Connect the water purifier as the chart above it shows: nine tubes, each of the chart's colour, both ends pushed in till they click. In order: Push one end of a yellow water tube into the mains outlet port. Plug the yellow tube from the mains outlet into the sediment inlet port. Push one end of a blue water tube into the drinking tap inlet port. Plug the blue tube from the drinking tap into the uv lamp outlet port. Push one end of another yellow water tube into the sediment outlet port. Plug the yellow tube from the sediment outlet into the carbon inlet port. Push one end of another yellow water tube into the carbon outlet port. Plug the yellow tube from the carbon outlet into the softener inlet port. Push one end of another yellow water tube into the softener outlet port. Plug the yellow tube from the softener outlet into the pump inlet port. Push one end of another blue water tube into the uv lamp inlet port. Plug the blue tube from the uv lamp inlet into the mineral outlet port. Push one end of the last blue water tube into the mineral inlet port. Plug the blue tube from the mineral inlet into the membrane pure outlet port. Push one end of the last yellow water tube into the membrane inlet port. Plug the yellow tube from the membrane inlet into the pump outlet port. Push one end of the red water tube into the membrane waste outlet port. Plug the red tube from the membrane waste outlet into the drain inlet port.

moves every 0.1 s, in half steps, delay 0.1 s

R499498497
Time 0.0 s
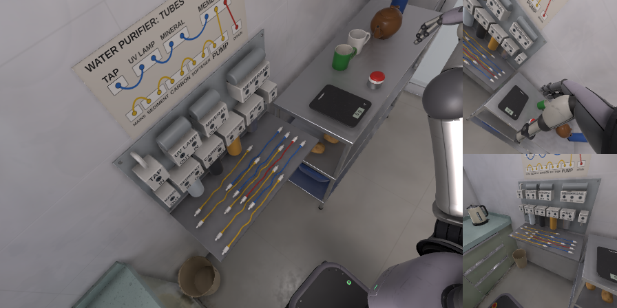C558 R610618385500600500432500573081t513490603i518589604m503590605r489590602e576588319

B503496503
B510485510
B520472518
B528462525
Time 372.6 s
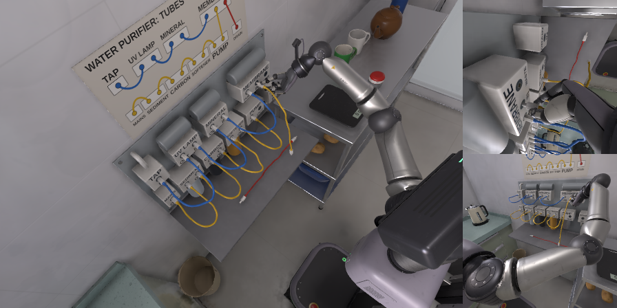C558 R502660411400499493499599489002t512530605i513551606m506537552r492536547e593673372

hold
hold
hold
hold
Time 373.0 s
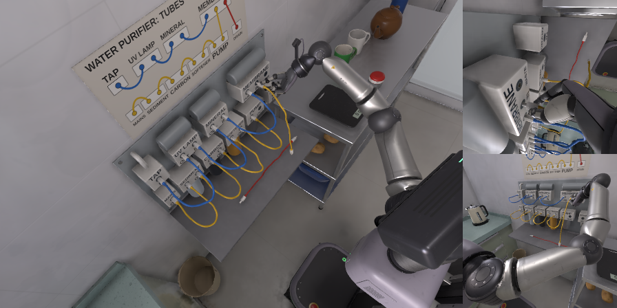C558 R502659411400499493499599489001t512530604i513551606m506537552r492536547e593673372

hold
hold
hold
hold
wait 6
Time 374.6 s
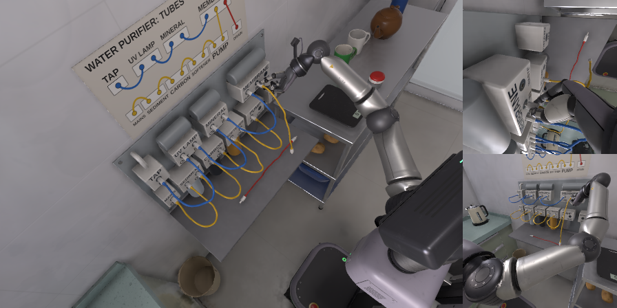C558 R501659412400499492500599488000t512532604i513552607m506537553r492536547e590672372

R485494515t506533481
R485494515
R485496515
R483496515
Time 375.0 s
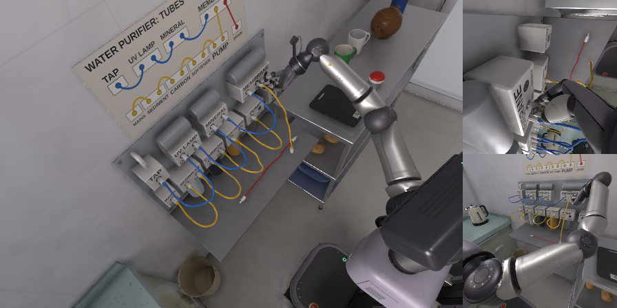C558 R500658414400499492500599488000t509535603i512554607m506538553r492536547e588671371

R483496515
R485496509
R489496506
R492498499
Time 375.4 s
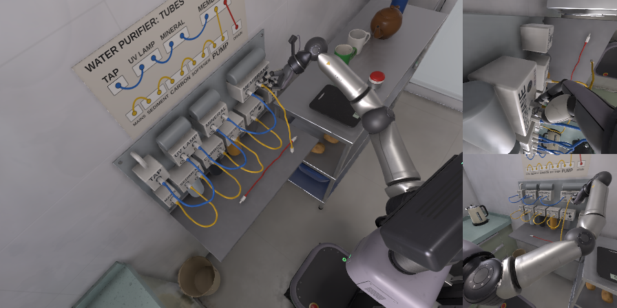C558 R500658414400499492500599488000t508536603i512555607m506538553r492536547e587671371

R499500491
R501502487
R503502488
hold
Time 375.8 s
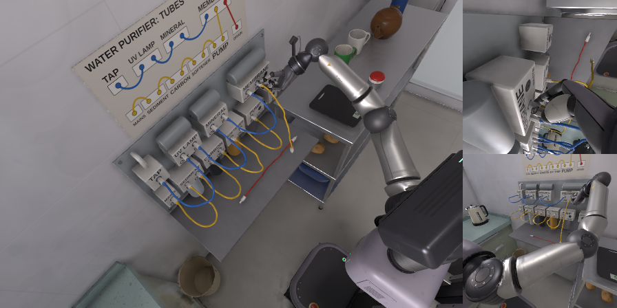C558 R500659413400498493499599489000t510534603i513554607m506538553r492536547e589672372

R501500492t506528485i507461479m500500499
Rt506529483i507460477
Rt507531482i508459476
hold
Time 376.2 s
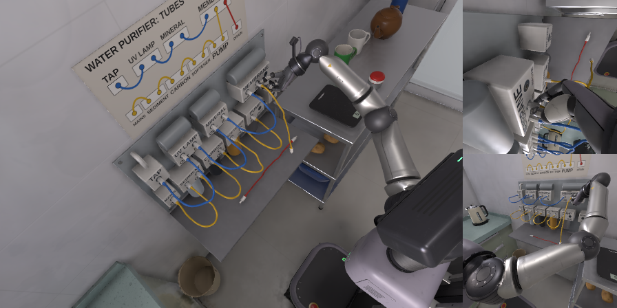C558 R500659413400498493499599489000t511533604i514553607m506538552r492536547e590672372

hold
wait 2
R500498496
Rt505524488i506468483m500500502r500500501
Rt503505497i502487494m499499506r500499504
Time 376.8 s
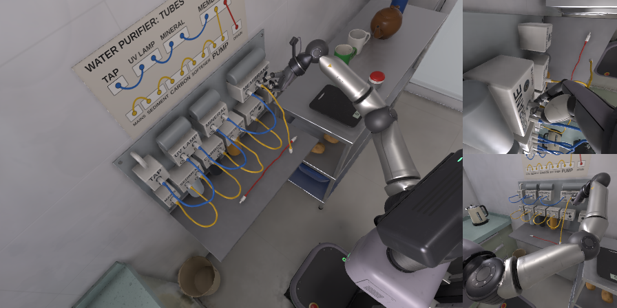C558 R500659413400498493499599489000t511533604i513553607m506537553r492536547e590672372

R506498496t502489500i500504498r500497506
R532496501t502487501i499508499m500500507r500498506
R567496506t502487501i499508500r500499505
R600502505497502501500t501493501m500500504
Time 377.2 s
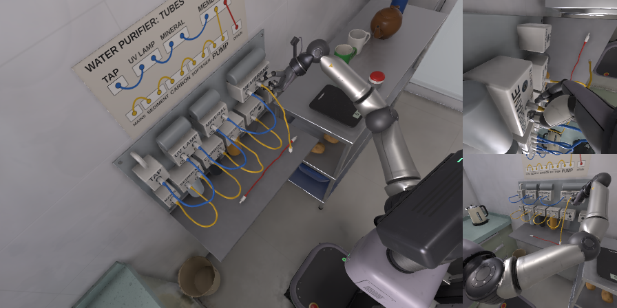C558 R504659414400498493499599489014t513521604i513558605m506537561r492533554e593673372

R620508498494504500500t500498500i500501500
R625520481484510496500t500501500
R622532467476514494500
R603546456467520491500
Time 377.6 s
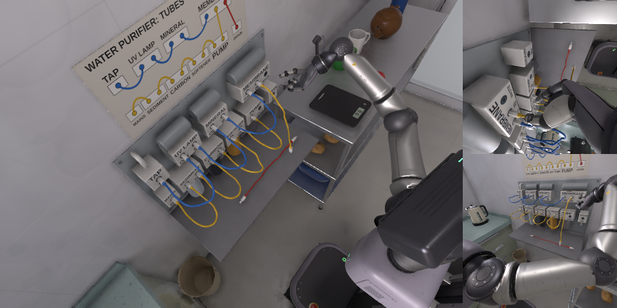C558 R523662413400499498499598482017t513519605i513560605m505536563r492534556e611677370

R583554452463524491500
R564558451459526489500
R556558450459526489500
R553558451459526489500
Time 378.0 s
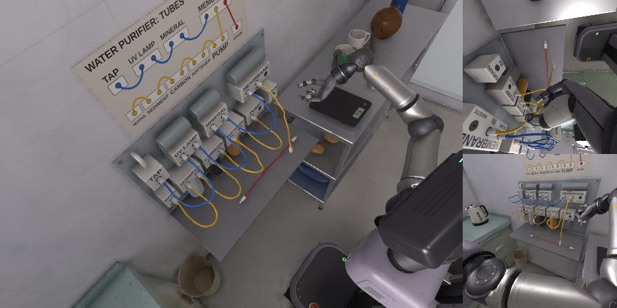C558 R536671406401505512500592462016t513519605i513560605m505536563r492534556e627680365

R553558451459526489500
R552558453459526489500
R547556455459526489500
R539556458458526491500
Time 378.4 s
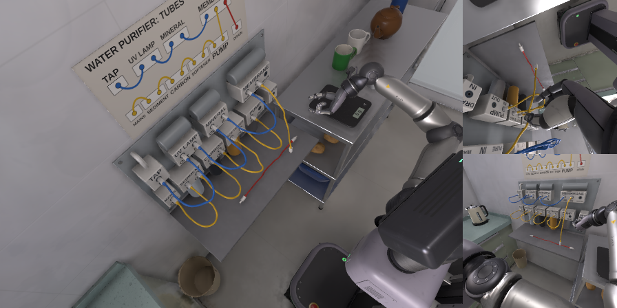C558 R545681399404515525498581442016t513519605i513560605m505536563r492534556e638682357

R529556462458526491500
R516556468459526489500e528496470
R505556472459526489500e519494480
R495556476459526489500
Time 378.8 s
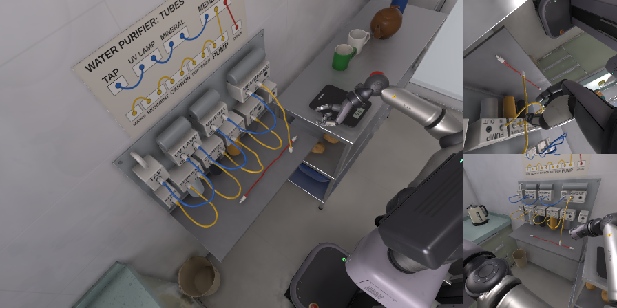C558 R549690394410527534492566425016t513519605i513560605m505536563r492534556e644682352

R489556480459526489500
R486554481459526489500
R484556482459526489500
R484554482458526491500
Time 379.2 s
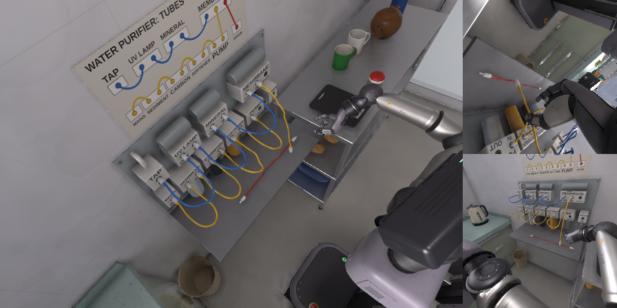C558 R547700391417541539483548414016t513519605i513560605m505536563r492534556e644682351

R484554482458526491500
R484556482459528489500
R483556484459528489500
R482556486459528489500
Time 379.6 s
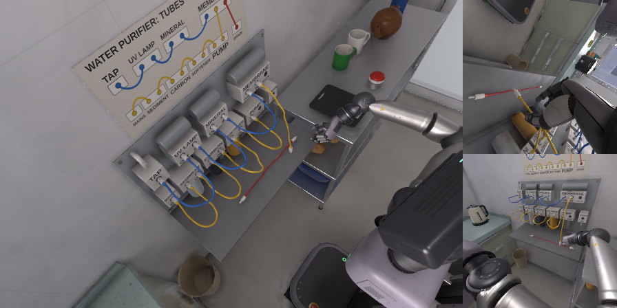C558 R545710388426555540471528408016t513519605i513560605m505536563r492534556e643682352

R479556487459526489500
R473556487459526489500
R465556490461526490500
R455558494461528490500
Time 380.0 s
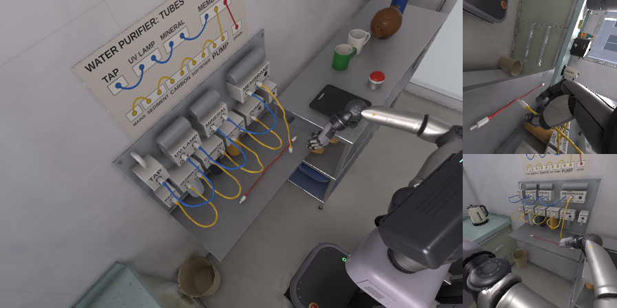C558 R542719386436568536459509409016t513519605i513560605m505536563r492534556e640683355

R447556497463526491500
R457542499473518493500
R474522500484510498500
hold
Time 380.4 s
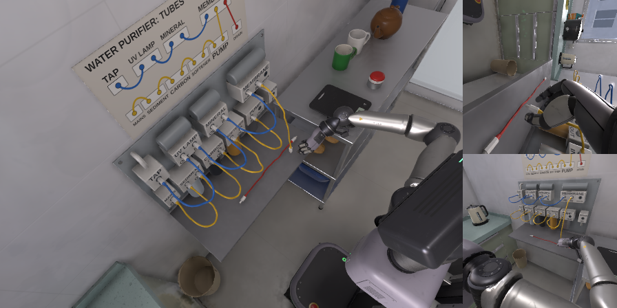C558 R535727386443576530448495414016t513519605i513560605m505536563r492534556e635685360

hold
hold
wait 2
R478500495
R459500494
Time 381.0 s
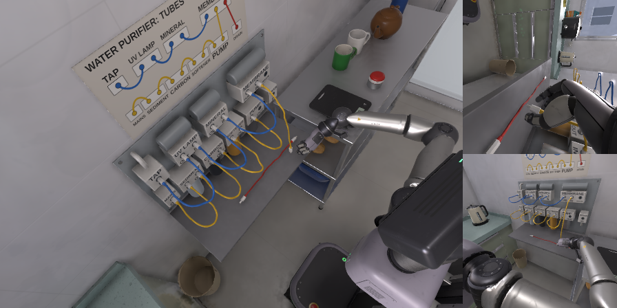C558 R535728386443576530448494415016t513519605i513560605m505536563r492534556e634686360

R447502497503500499500
R451502503
R467500506
hold
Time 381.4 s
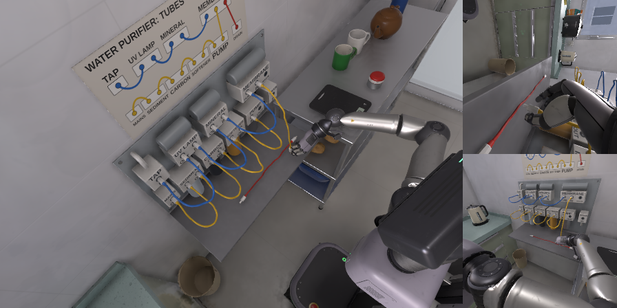C558 R527728386443576531448495415016t513519605i513560605m505536563r492534556e629687364

hold
hold
hold
Rt500505500i500495500
hold
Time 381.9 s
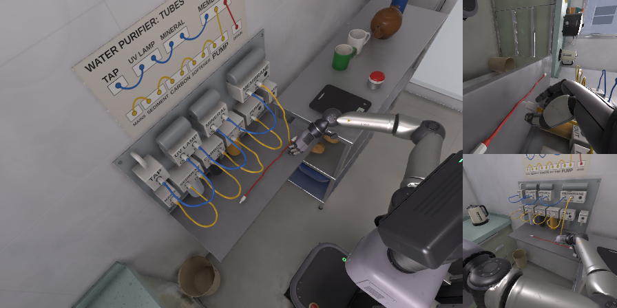C558 R526728386443576531448495415015t513520605i513559605m505536563r492534556e628687364

Rt500505500i500495500
Rt499505500i500495500
Rt499505500i500495500
Rt499505500i500495500
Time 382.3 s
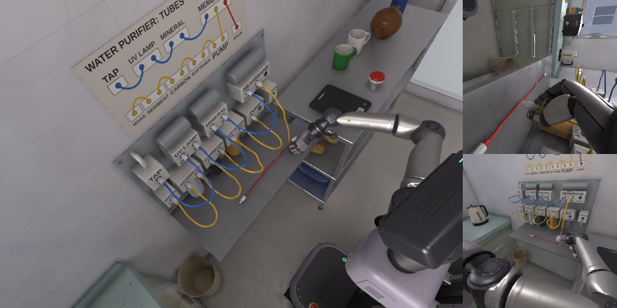C558 R526728386443576531448495415005t513527605i513552606m505536563r492534556e628687364

Rt500505500i500494500
Rt501505498i501495498m500500499r500500499
Rt502510496i502490496m500500497r500500498
Rt502515494i503486494r500500497
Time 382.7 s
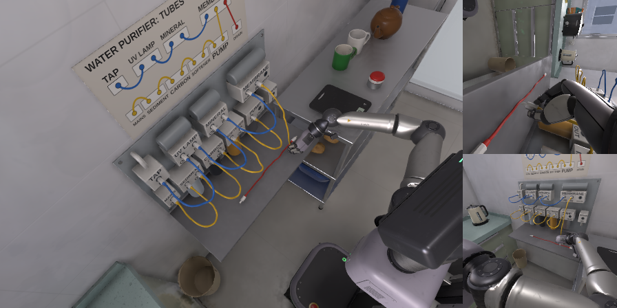C558 R526728386443576531448495415003t513528605i513550605m505537562r492534555e628687364

Ri502487495m500500497
Ri502487495m500500497r500500498
Rr500500498
Rm500500497r500500498
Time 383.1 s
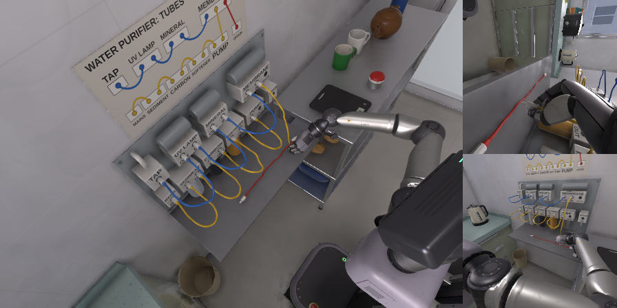C558 R526728386443576531448495415002t513529604i514550605m505537558r492534552e628687364

hold
Rm500500497r500500498
R499496497502500501500
R500476500512492503500
R504452502526484506500m500501498r500501498
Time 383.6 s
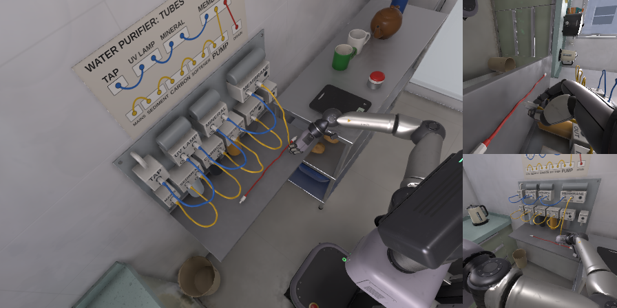C558 R526727386442575531449496414002t513529604i514550605m505537554r492534549e628687364

R507440505536476508500
R508440506541474511500
R508450508541472511500
R507458509541472511500i501486495r500501499
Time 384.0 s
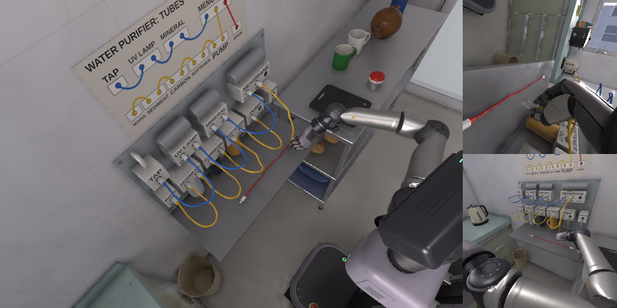C558 R527718388434565538461512409003t513529604i514550605m505538553r492535548e630685363

R509466510541472511500
R509472510541472511500
R508474512541472511500
R508474512541472511500
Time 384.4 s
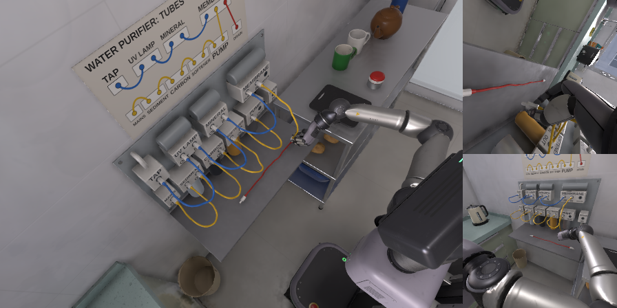C558 R528712390424551540474532409003t513529604i513550605m505538553r492536547e632685362

R507476514541474511500
R509476515541474511500
R507476514541474511500
R507476514541472511500
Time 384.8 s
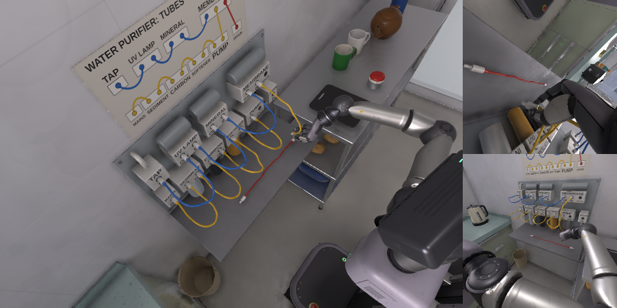C558 R529708392415537538485551415003t513529604i513550605m505538553r492536547e633684361

R503478514541472511500
R499478517541472511500
R493480517541472511500
R488482519541472511500
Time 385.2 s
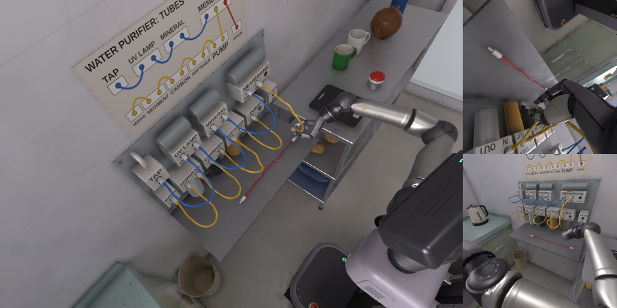C558 R529704395408523530493568427003t513529604i513550605m505538553r492536547e633684361

R482484518543474511500
R479484519543474511500
R477484519543474511500
R476484520541474511500
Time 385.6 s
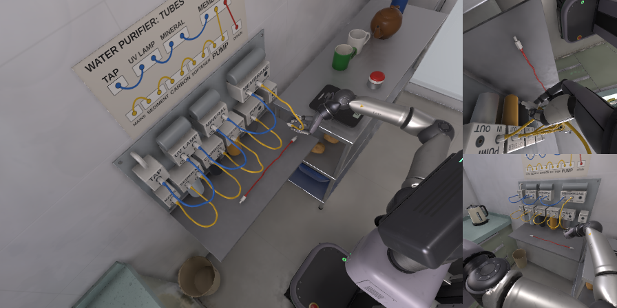C558 R526701398403511520498583445003t513529604i513550605m505538553r492536547e631684362

R474484520541472511500
R472484521541472511500
R467482521541472511500
R460482522541474511500
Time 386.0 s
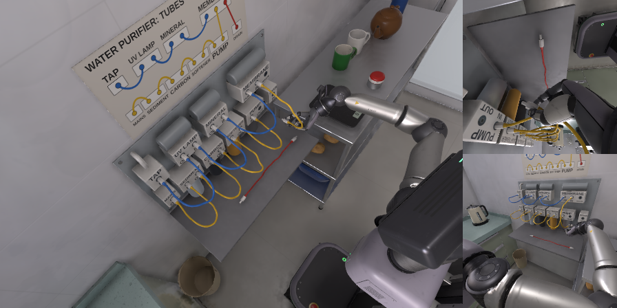C558 R522699401400502505500594465003t513529604i513550605m505538553r492536547e627684365

R445480527541474511500
R432480532541474511500
R427484535534480508500
R431488534524486506500
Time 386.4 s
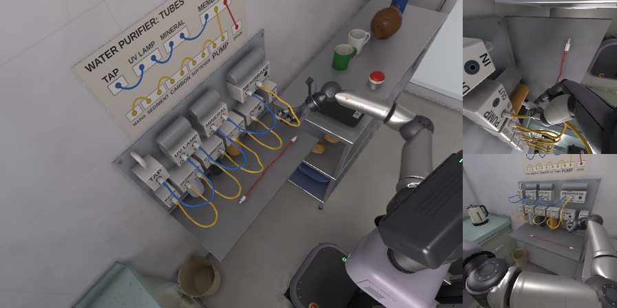C558 R512696406401496490498599487003t513529604i513550605m505538553r492536547e617684369

R453492524
hold
R492496503
hold
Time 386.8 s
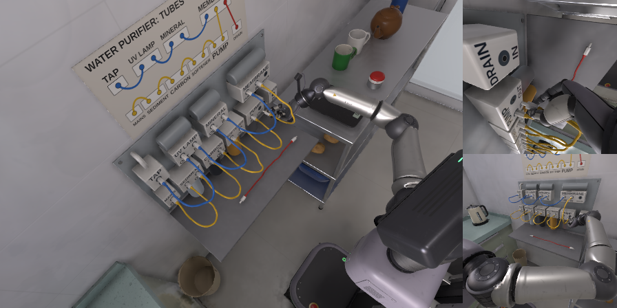C558 R506695409401496487497600492003t513529604i513550605m505538553r492536547e610684371

hold
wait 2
R495498507
R489496515t502513496r500501500
R483496519
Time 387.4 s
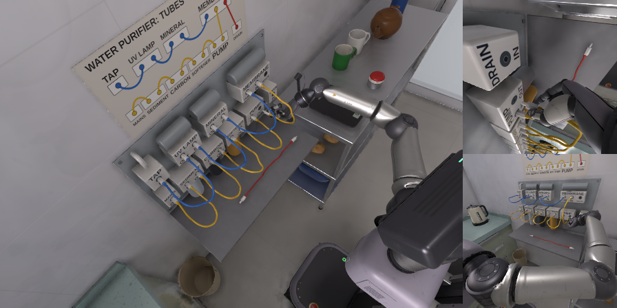C558 R506695410401496487497600492003t513529604i513550605m505538553r492536547e609684371

R480496518
R485498511499500497500
R489498506497502497500
R493498501495504496500
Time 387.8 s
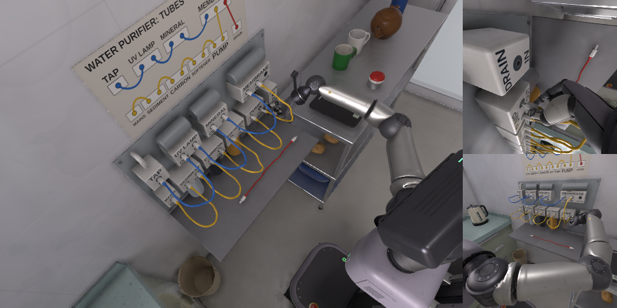C558 R503695413401496487497600491003t513529604i513550605m505538553r492536547e605684372

R494498500495504496500
hold
hold
hold
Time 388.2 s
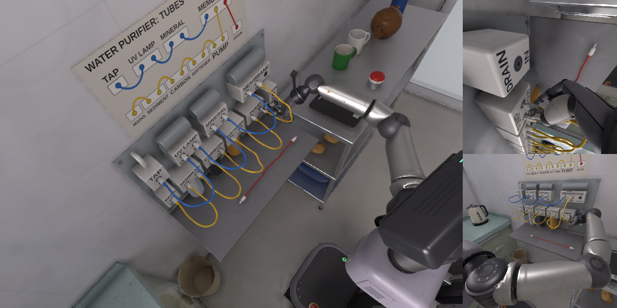C558 R503694413401498489499599489003t512529604i513550605m505538553r492536547e604684372

R490500502t503516494i503482493
R486498507t505527488i506473486m500500501
R483498510t505532483i507468480
R481496514t506533483i507467480
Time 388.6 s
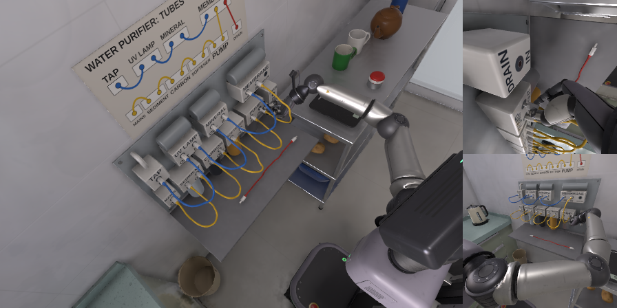C558 R502695413401498489499599489001t511530604i513550605m505538553r492536547e602684373

R482496512t507532483m500500499
R484496513
R482494512t510531483
R479494513
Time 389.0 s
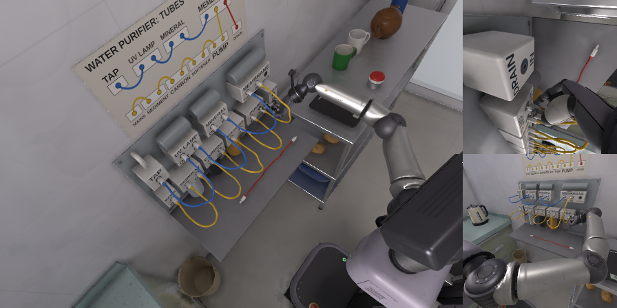C558 R501695415401498489500599489000t507531603i513550605m505538553r492536547e600683373

R479494513
R478494510t510531483
hold
hold
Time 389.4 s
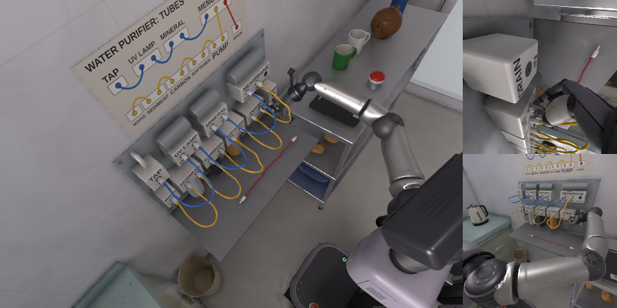C558 R501694416401499489500599489000t502533602i514548605m505538552r492536547e598683373

R487496495
R495498487
R496500483
R498500484
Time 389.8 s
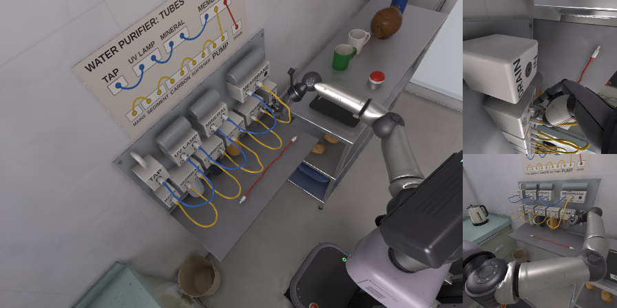C558 R501695416401498490499599489000t503533602i515548605m505538552r492536547e600683373

hold
R495498487
Ri505471482
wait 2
R497498492t506517494i502484493
R499498497t499500500i500499500
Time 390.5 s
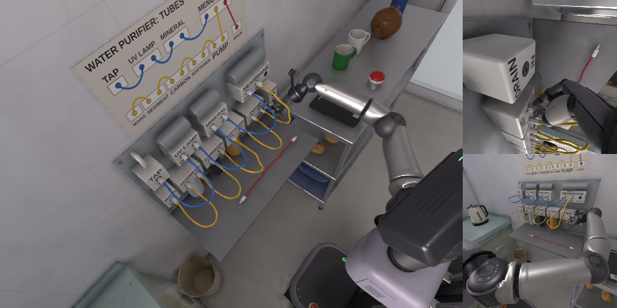C558 R501695415401498490499599489000t504532602i515547605m505538552r492536547e601683373

R498498499500498500500t500499500i500502500
Rt501498500i500503500
R499498497t501498500i500503500
Rt504492500i500508500m500499502r500499502
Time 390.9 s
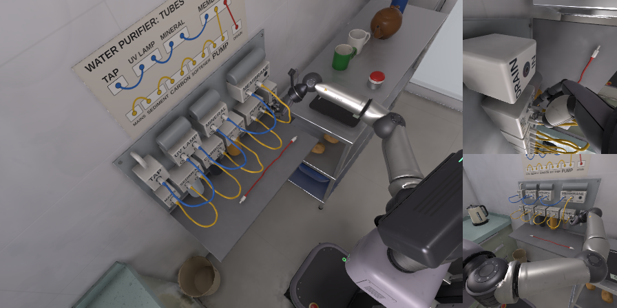C558 R501695415401498489499599489003t503529603i515550605m505538552r492536547e600683373

Rt507491501i499509500m500499506r500499504
Rt507494501i498506500m500498506r500499504
Rt505498501i498501500m500499506r500499505
Rt503500501m500500504r500499504
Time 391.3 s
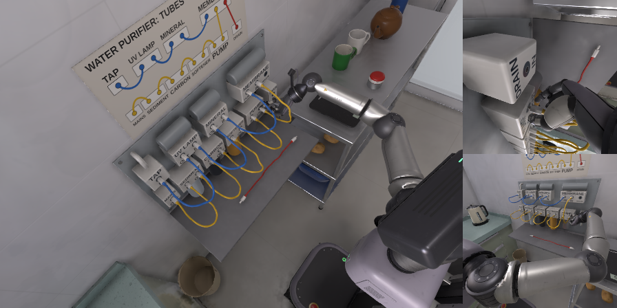C558 R501695415401498489499599489014t510521604i513558605m505536558r492535551e600684373

R500498494i500499500m500500502r500499504
R504498486499500497500m500501502
R506498481499502497500t501500500
R506496481499502497500
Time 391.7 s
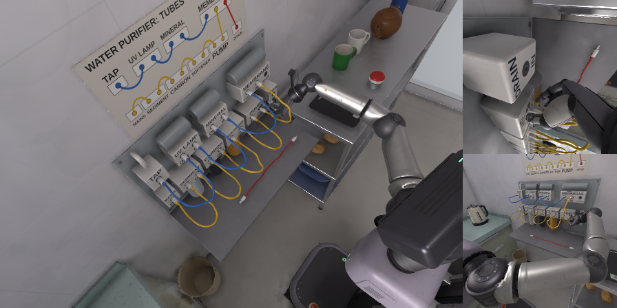C558 R501695414401499489500599488013t512521605i513558605m506536561r492534555e602683373

hold
R501498492
hold
hold
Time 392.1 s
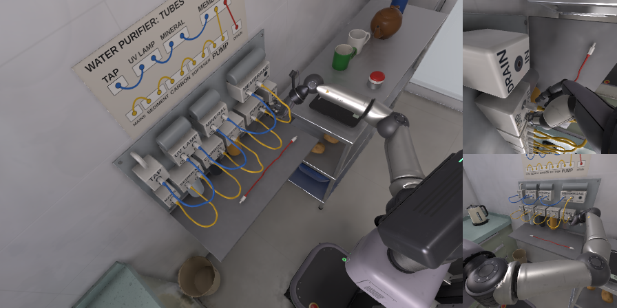C558 R502695413401499490501599488014t512521605i513558605m506536562r492534555e603683372

hold
Rt500505500i499497500
Ri500497500
Rt500505500i500496500
Rt500505500i500496500
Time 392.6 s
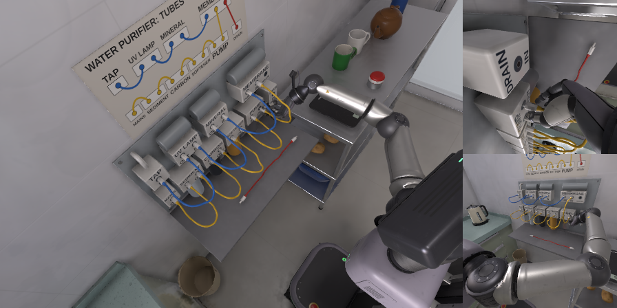C558 R502695413401499490501599488008t512525605i513555605m506536562r492534555e603683372

Rt500505500i500496500
Rt500505500i500496500
Rt500499499i500496500
R499498497t501506498i501496499
Rt501512497i502490497m500500498r500500498
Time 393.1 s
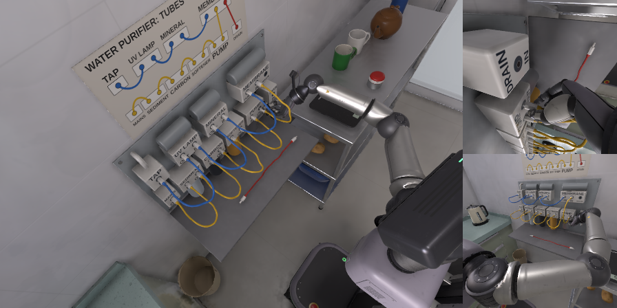C558 R502695413401499490501599488004t512527605i513551606m506536562r492534555e603683372

Rt502517495i503486495m500500497
Ri502486495r500500497
Rm500500497
Rr500500498
Rt501516495m500500497r500500498
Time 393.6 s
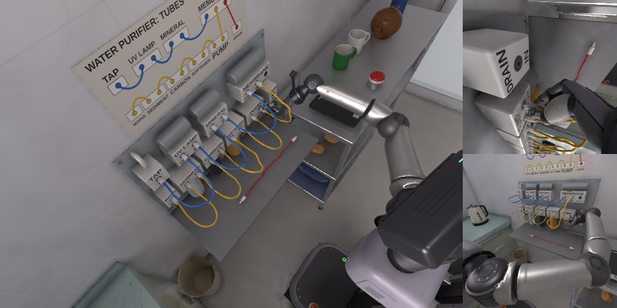C558 R502695413401499490500599488002t512529605i513551605m506537557r492534551e603683372

hold
Rm500500497r500500498
hold
R499498497m500500498r500500498
R498498499
R498496499
Rm500501499r500501499
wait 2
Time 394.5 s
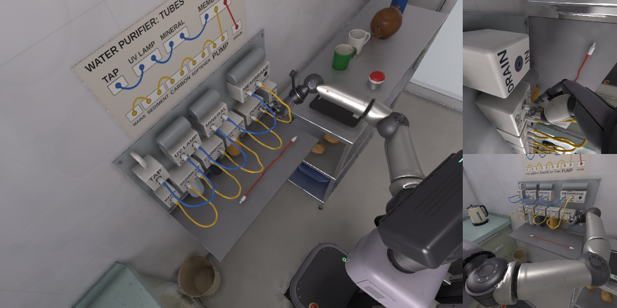C558 R502694413401499490501599488002t512530605i513551605m506538553r492535548e603683372

R495496502t503523490i504477490r500501499
R491494505t505533481i507467481
R487494510t506534481i507467480
R484494513t506534481i507466480
R485496515
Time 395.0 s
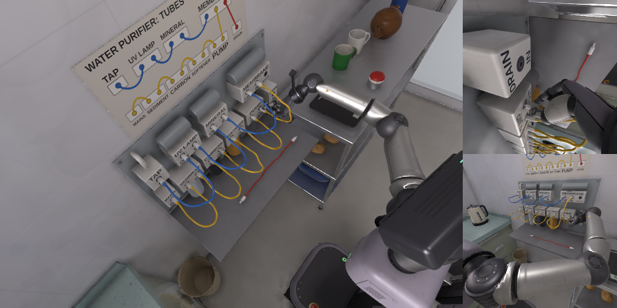C558 R502694413401500490501599488000t511532604i513552605m506538553r492536547e601683373

R485496515500502500500
R484496517
R484494517
R483494515
